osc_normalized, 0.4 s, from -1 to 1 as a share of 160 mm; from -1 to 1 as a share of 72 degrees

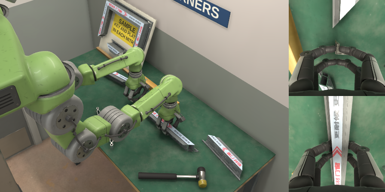R 580 -122 24, 0 0 -100, -100 -1 0, 14, tips 19 -14 146, 18 16 146, -18 16 146, -18 -15 146. L 591 121 24, 0 0 -100, -100 -1 0, 5, tips 18 11 131, 18 -10 132, -18 -6 130, -18 6 130. Base. Camera -118 -808 1119, 47 57 -68, 77 -63 0

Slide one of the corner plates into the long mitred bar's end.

[0.000, 0.002, 0.001, 0.000, 0.000, 0.000, 1.00, 0.000, 0.000, 0.000, 0.000, 0.000, 0.000, 0.000, 0.000, 0.000, 0.000, 0.000, 0.000, 0.001, -0.102, -0.143, -0.001, 0.002, -0.005, 1.00, 0.000, -0.013, -0.011, 0.000, 0.012, -0.019, 0.000, 0.012, -0.013, 0.000, -0.013, -0.013, 0.000, 0.000, 0.000]
